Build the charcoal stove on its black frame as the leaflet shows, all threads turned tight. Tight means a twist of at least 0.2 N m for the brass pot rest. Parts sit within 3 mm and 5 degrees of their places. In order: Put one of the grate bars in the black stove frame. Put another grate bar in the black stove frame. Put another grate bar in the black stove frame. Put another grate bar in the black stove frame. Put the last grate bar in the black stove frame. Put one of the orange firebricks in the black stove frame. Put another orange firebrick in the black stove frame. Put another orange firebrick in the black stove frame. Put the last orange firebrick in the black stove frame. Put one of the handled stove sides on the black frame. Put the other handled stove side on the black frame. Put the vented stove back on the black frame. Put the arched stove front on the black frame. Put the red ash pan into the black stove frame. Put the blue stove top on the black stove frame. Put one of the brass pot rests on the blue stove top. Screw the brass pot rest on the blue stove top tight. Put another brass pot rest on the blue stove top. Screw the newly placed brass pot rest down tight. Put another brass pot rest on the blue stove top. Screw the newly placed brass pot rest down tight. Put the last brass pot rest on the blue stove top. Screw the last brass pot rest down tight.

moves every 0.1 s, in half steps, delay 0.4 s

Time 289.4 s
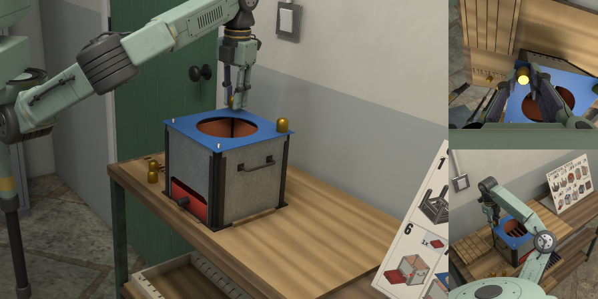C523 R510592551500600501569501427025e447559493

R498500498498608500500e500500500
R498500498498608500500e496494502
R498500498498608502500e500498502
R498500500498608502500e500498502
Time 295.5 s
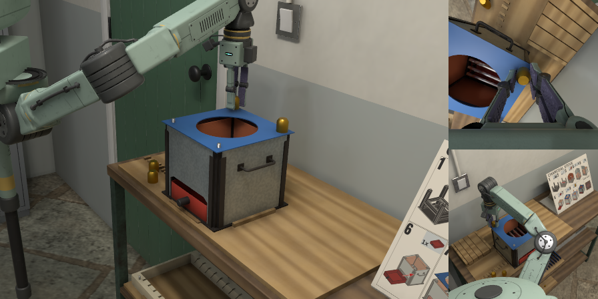C523 R510593551500600500552500586025e449562492

R500500500500612500500e500504498
R500500500500612500500e498500498
R500500500500614500500e500502498
R500500500500614500500e498500498
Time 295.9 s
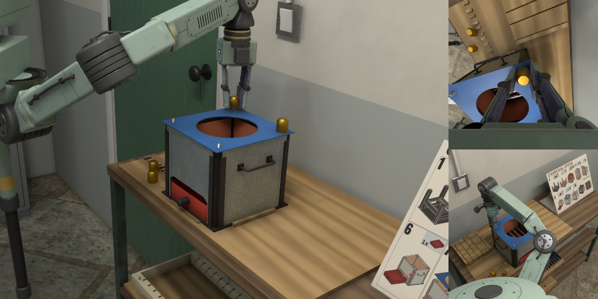C523 R510593551500600500598500522025e447559493

R500500500500610500500e500502498
R498500498500610500500e498500498
R498500498500612500500e500502498
R498500498500614500500e500498500
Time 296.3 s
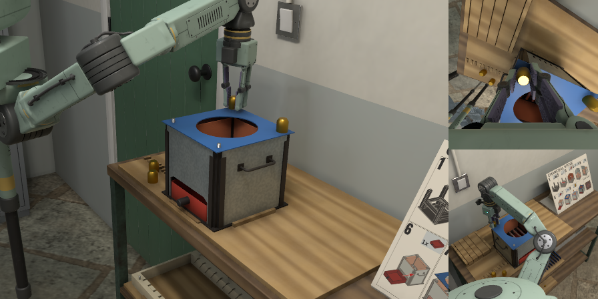C523 R510593551500600500582500443025e447559493

R498500500500612500500e502500500
R498500500500612500500e500498500
R498500500500612500500e502502500
R498500500500612500500e500500500
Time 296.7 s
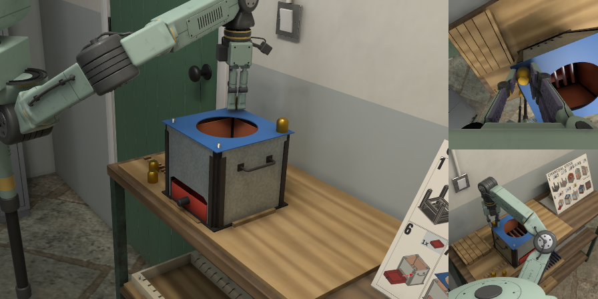C523 R510593551500600500515500401025e447559493

R498500500500614500500e500502500
R498500500500612500500e500498500
R498500500500612500500
R498500500500612500500e498494502
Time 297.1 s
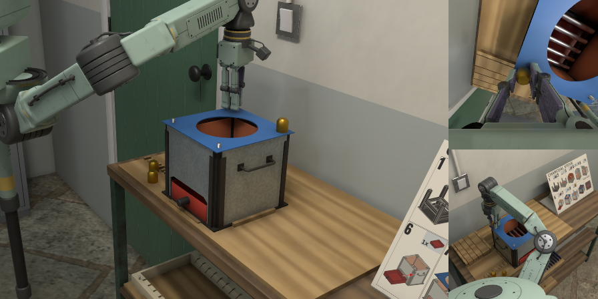C523 R510593551500600500439500420025e447559492

R498500500500606502510
R498500500500568502508
R498498500500526500500
hold
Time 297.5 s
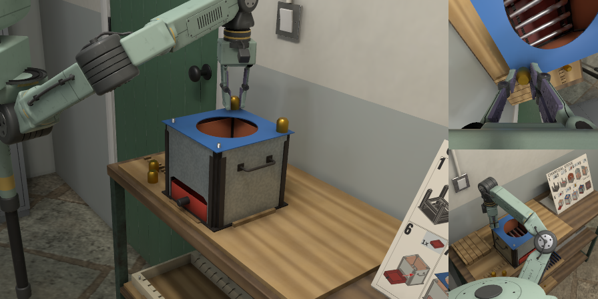C523 R510593551500600500400500490025e447558492

hold
hold
R500500500500454500509e512520497
R500500500500410500500
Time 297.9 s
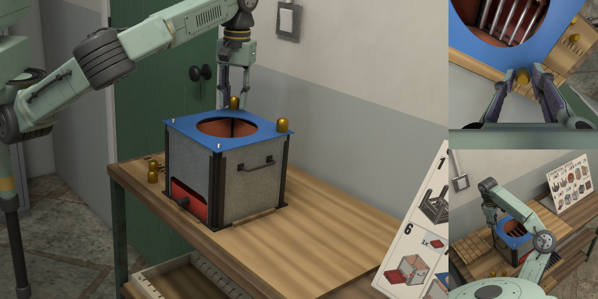C523 R510593551500600500408500540033e446557493

R502502500500390500500
R500500500500388500500
R500500500500388500500
R500500500500388500500
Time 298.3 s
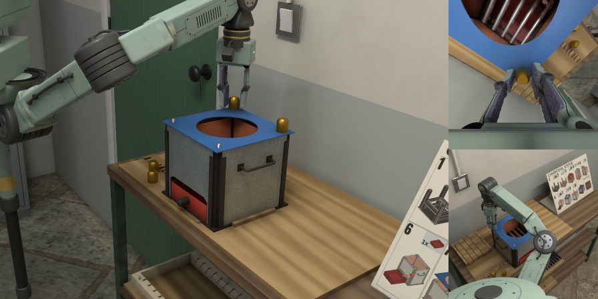C523 R510593551500600500402500519036e446558493

R500502500500388500500
R500500500500388498500e506510500
R500500500500388498500
R498500500500390500500e506506502
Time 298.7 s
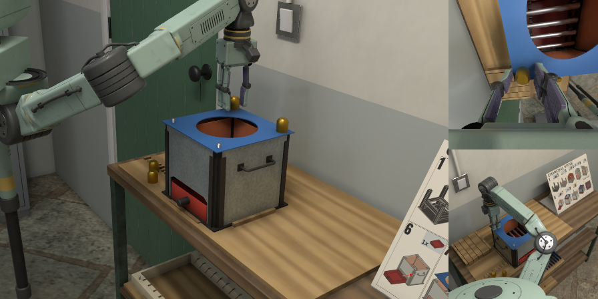C523 R510593551500600500419500442042e450564492

R500502500500390500500e500496500
R500500500500388500500
R500500500500386500500e496494500
R500500500500390500500
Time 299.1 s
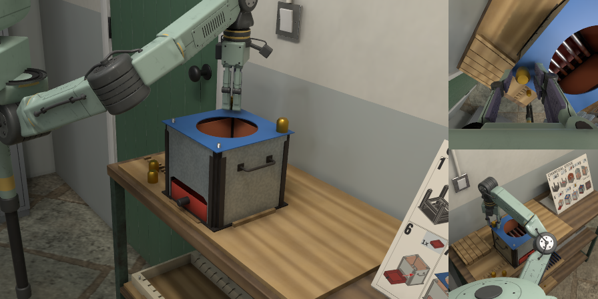C523 R510592551500600500487500401042e452568492

R500500500500388500500e502502502
R500500502500388500500e498496500
R502500500500390500500
R500500500500388500500e498496500
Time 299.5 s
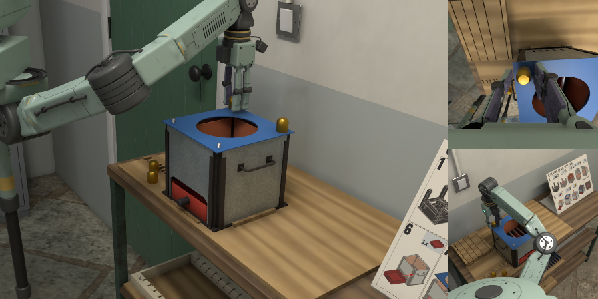C523 R510593551500600500563500422042e452568492

R500500500500388500500
R500500500500388500500e502504500
R500500500500388500500e496496498
R500500500500388500500
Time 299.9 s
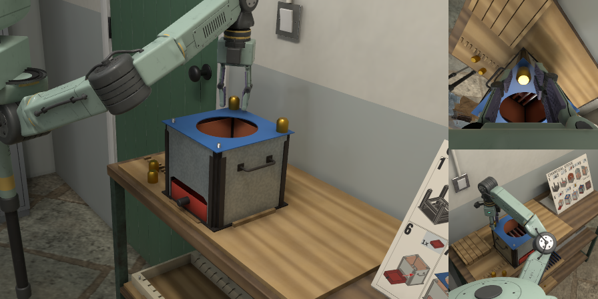C523 R510593551500600500600500493042e453568492

R500500500500390500500e496496498
R500500500500388500500
R500500500500388500500e502504500
R500500500500388500460e498496500
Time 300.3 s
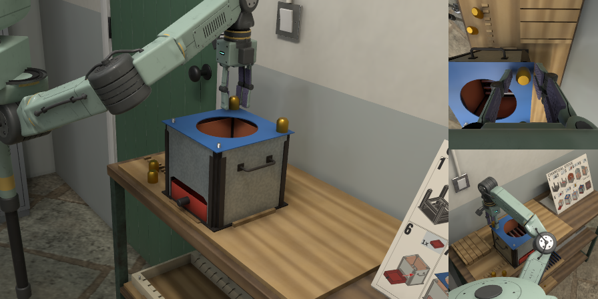C523 R510593551500600500574500567042e452568492

R500500500500390500460
R500500500500394500460
R500502500500434500500
hold
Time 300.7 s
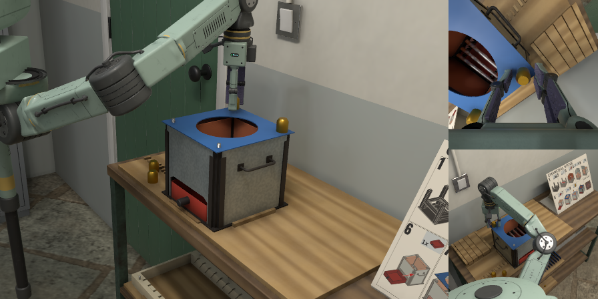C523 R510593551500600500502500600042e453569492

R500500502500496500500
hold
hold
R500500502500546500500
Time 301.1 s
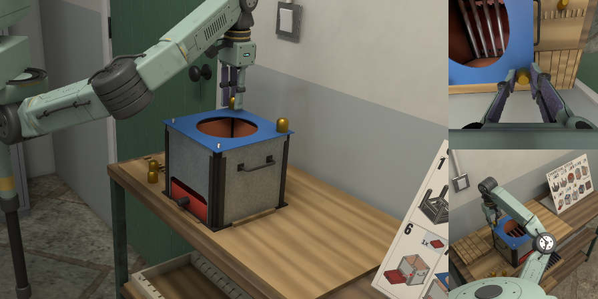C523 R510593551500600500445500583026e454571492

R500500502500592500500e484474497
R500500502502612500500
R500500500500612500500
R500500500500612500500
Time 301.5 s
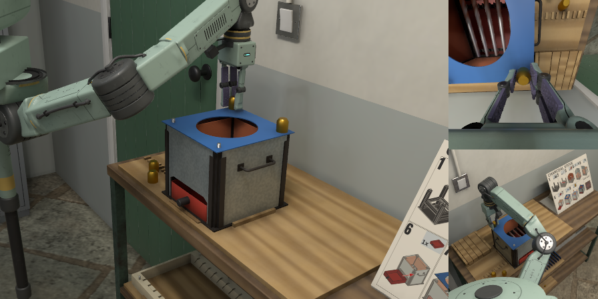C523 R510593551500600500446500584025e454571492

R500500500500610500500
R500500500500610500500
R500500500500614498500
R500500500500612498500e492488501
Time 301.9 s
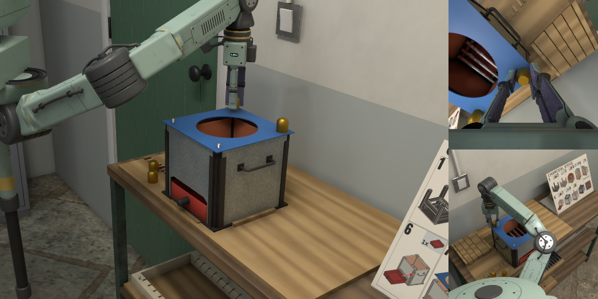C523 R510593551500600500524500597025e451565492

R500500500500610500500e496496498
R500500498500610500500e500504498
R500500498500612498500e498500498
R500500498500612500500e500504498
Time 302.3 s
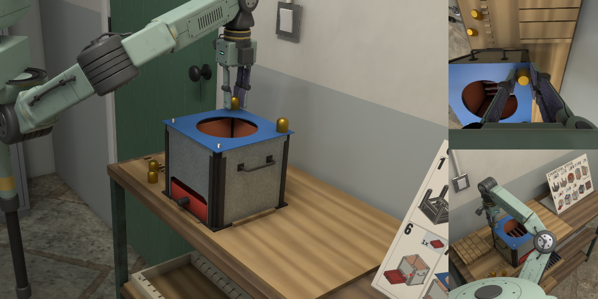C523 R510593551500600500587500549025e447559493

R500500498500612500500e498498498
R498500498500614500500e502502498
R498500498500610500500e498500496
R498500498498612500500e502502500
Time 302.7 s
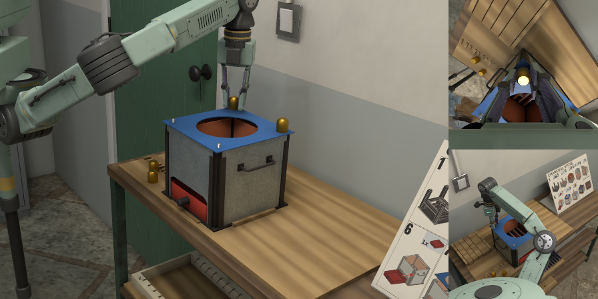C523 R510593551500600500596500472025e447559493

R498500498498614500500e498498500
R498500498500614500500e502502500
R498500498500610500500
R498500498498614502500e500500500
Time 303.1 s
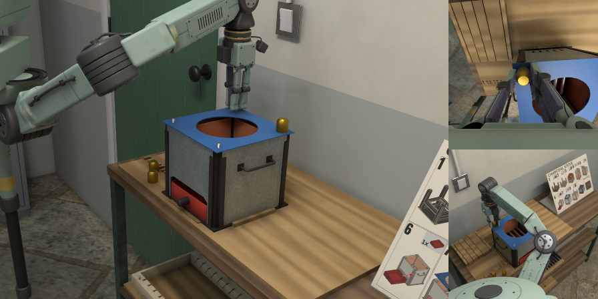C523 R510593551500600501546501411025e447559492

R498500500500612502500e500498502
R496500500500610502500e504506500
R496500500500614502500e500498502
R498500500500610502500e502504500
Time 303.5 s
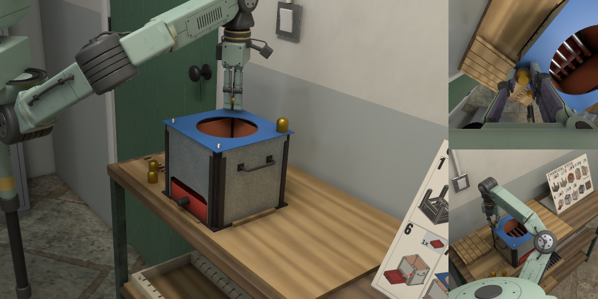C523 R510593551501600500466501406025e447559492

R498500500500612502500e500496502
R498500500500612502500
R498500502500606502510
R498500502500566502508
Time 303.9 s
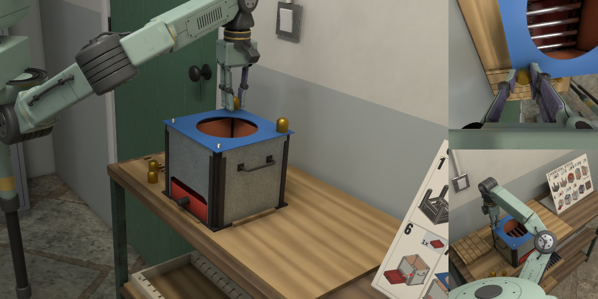C523 R510593551501600500408501460025e447559492

R498500500500526502500
hold
hold
hold
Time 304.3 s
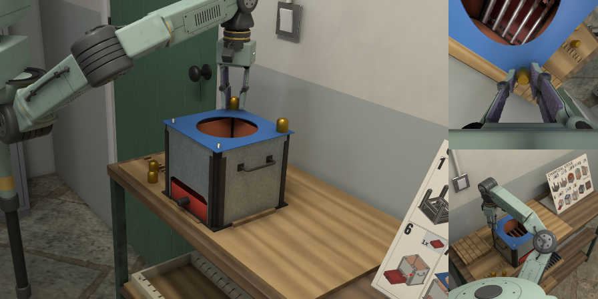C523 R510593551500600500406500535029e445555493

R500500500500454500509
R500500500500408500500
R502500500500390500500e522538493
R500500502500390500500
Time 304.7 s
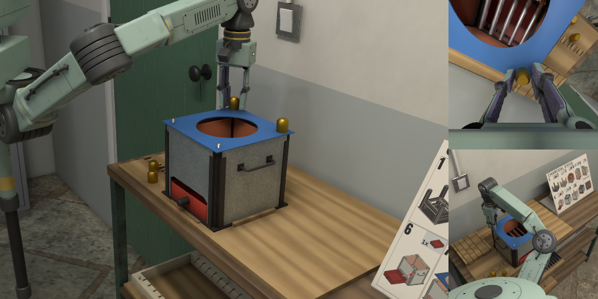C523 R510593551500600500408500540033e444554493

R500500500500390500500
R500500500500388500500
R500500500500386500500
R500502500500388500500
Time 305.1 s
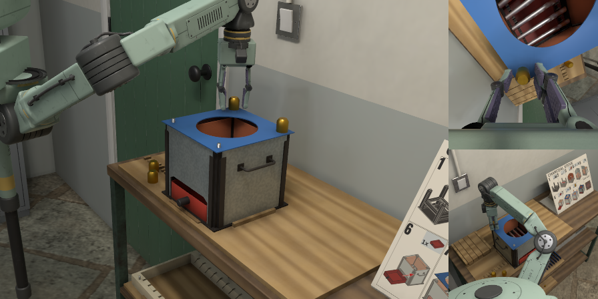C523 R510593551500600500402500479042e447559492

R500500500500388500500
R500500500500388500500e504508500
R500500500500388500500
R500500500500390500500e496494500
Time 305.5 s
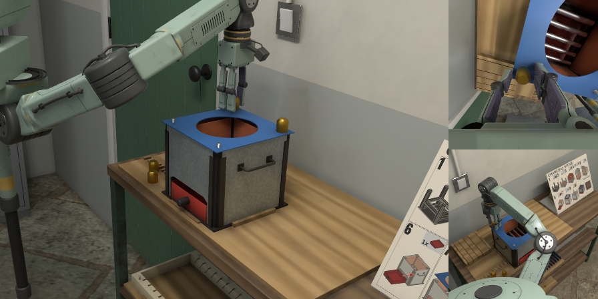C523 R510593551500600500448500414042e451565492

R500502500500388500500
R500500500500388500500e500502500
R500500502500388500500e496496498
R500500500500388500500
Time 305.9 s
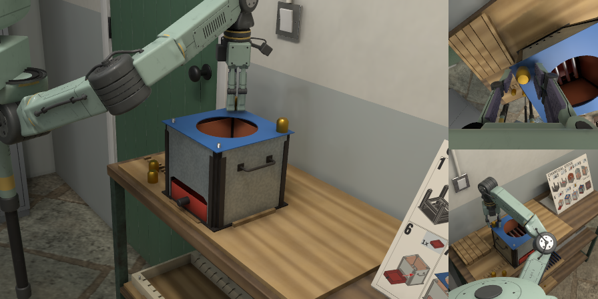C523 R510593551500600500526500404042e453568492

R500500500500388500500e496496498
R500500500500386500500
R500498500500388500500e502504500
R500500500500388500500e498498498
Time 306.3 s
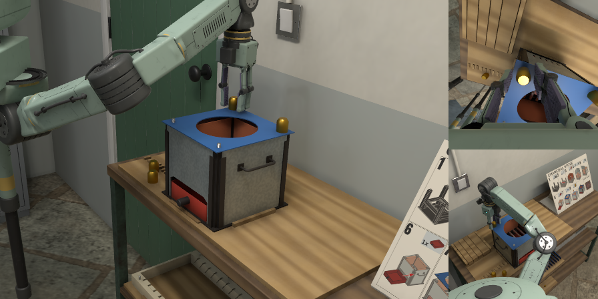C523 R510593551500600500588500452042e452568492

R500502500500388500500
R500500500500388500500e496494500
R502500500500386500500
R500498498500390500500e502502500
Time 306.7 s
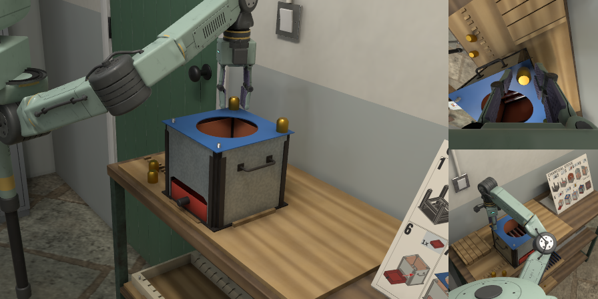C523 R510593551500600500595500532042e453569492

R500500500500390500500e498496500
R500500500500386500460
R500500500500388500460
R500500500500394500460
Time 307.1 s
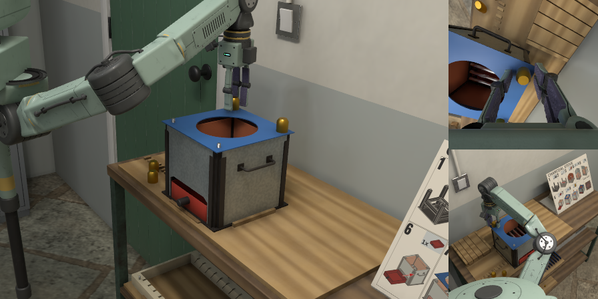C523 R510593551500600500542500591042e452568492

R500500500500432500500
hold
R500500502500496500500
hold
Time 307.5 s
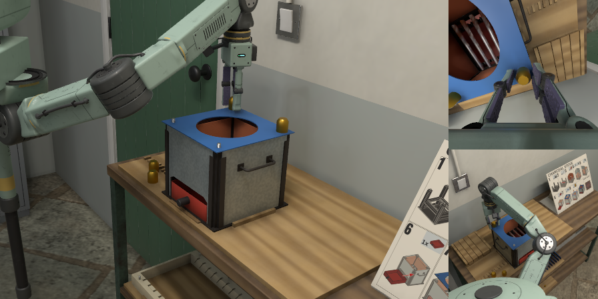C523 R510593551500600500463500593031e453570492

hold
hold
R500500502500546500500
R500500502500592500500e486474497
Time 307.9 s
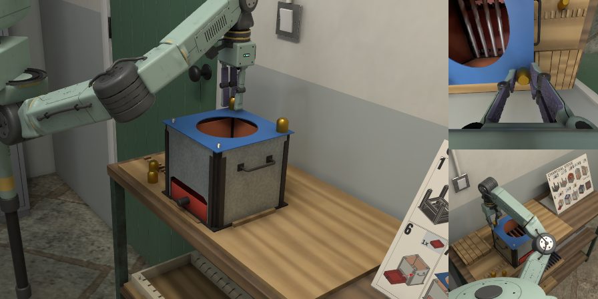C523 R510593551500600500445500584025e455572492

R500500502500612500500
R500500500502612500500
R500500500502612500500
R500500500502610500500
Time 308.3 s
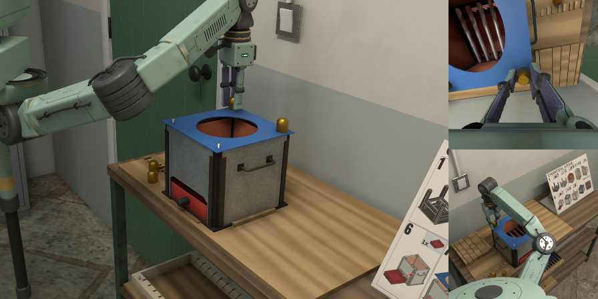C523 R510593551500600500464501593025e454571492

R500500500502612500500
R500500500500610500500
R500500500500614498500
R500500500500612498500e490488499
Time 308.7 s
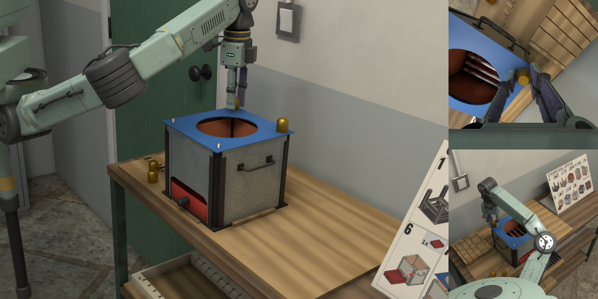C523 R510593551500600499543501590025e451565492

R500500500500612498500e496496498
R500500498500612498500e500502496
R500500498500610498500e498500496
R500500498500610498500e500502498
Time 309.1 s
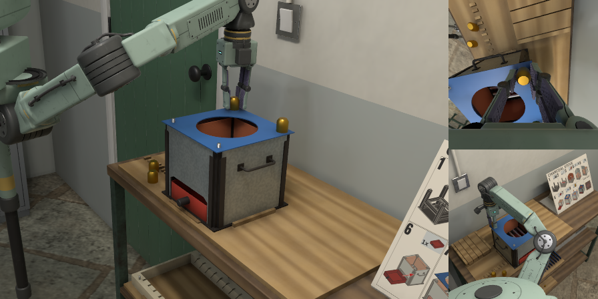C523 R510593551499600500595501531025e448560493

R500500498500610498500e498498498
R498500498498612500500e500502498
R498500498498614500500e498498500
R498500498498612500500e500502500
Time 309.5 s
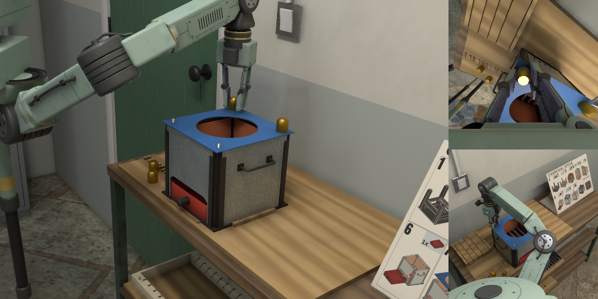C523 R510593551499600500588501452025e447559493

R498500498498612500500e498498500
R498500498498610500500e502500500
R498500498498612500500
R498500500498610502500e500498502
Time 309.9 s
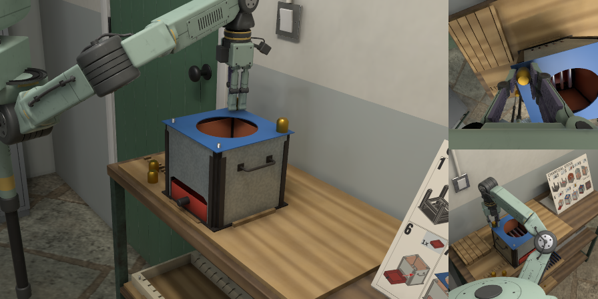C523 R510593551500600501525501403025e447560492

R498500500500610502500e500498502
R498500500500610502500e504506502
R498500500500614502500e500498502
R498500500500614502500e504504502
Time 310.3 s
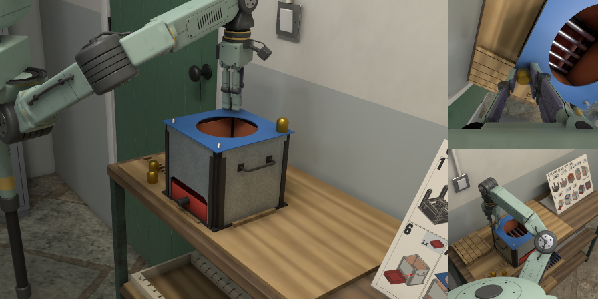C523 R510593551501600500447501415025e447559492

R498500500500610502500e500498502
R498500500500604502510
R498500500500568502508
R498500502500526502500
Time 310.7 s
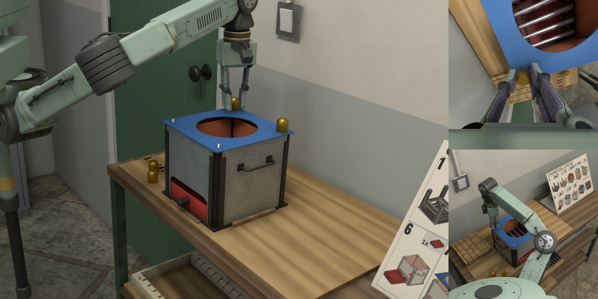C523 R510593551501600500402501480025e447559492

hold
hold
hold
R500500500500454500509
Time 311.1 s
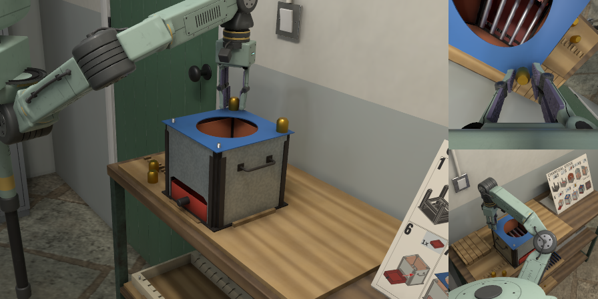C523 R510593551500600500408500538033e446557493

R502500500500410500500
R502500500500390500500
R500500500500390500500
R498500498500390500500e520536495
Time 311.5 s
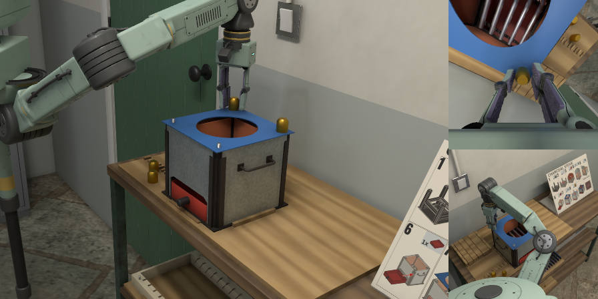C523 R510593551500600500407500536033e446557493

R500502500500388500500
R500502500500388500500
R500500500500390500500
R500498500500388500500e502502502
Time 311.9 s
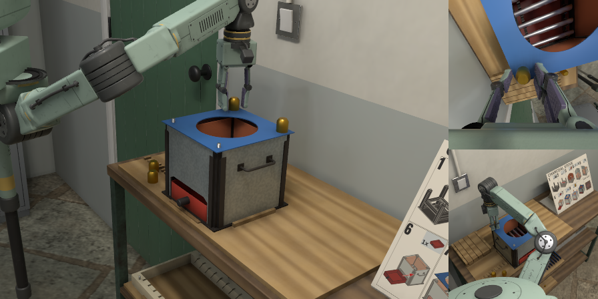C523 R510593551500600500409500459042e449562492

R502500500500390500500
R500500500500388500500e496492500
R500502500500388500500
R500500500500388500500e500502500
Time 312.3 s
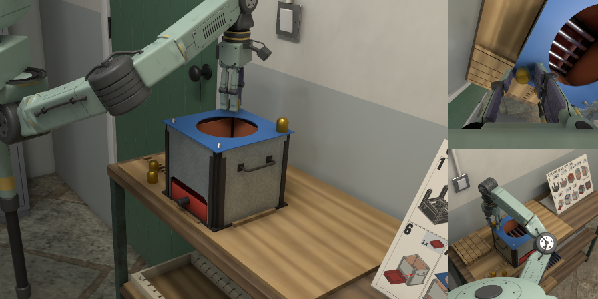C523 R510593551500600500466500406042e453569492

R500500500500390500500e498496500
R500500500500390500500
R498500500500390500500e496494498
R500500500500390500500
